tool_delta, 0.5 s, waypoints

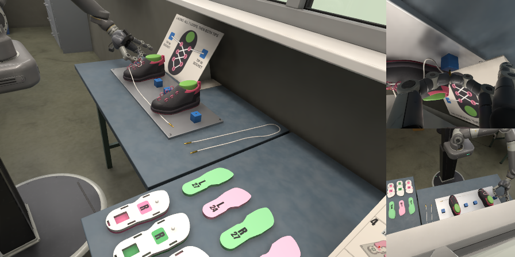R -249 471 1253, 71 68 -18, 30 -6 95, 0, tips 0 -13 158, 30 114 166, 0 9 160, -30 116 164. Base. Camera 532, 5 58 81, 100 -9 0

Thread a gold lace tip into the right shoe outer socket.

R505500505500500500501t500513492i500489506m500480487r500488508 B500500500
